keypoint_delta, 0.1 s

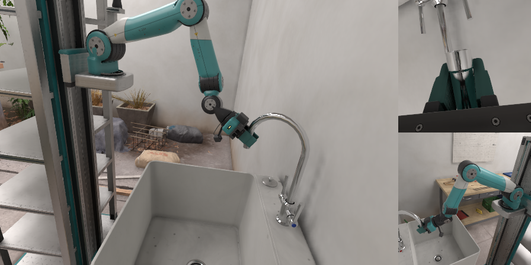R 218 314 718, 78 50 -36, 42 -1 91, 23. Camera 1411, 4 39 92, 99 -10 0

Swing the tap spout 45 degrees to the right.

R473500456505500508498501498
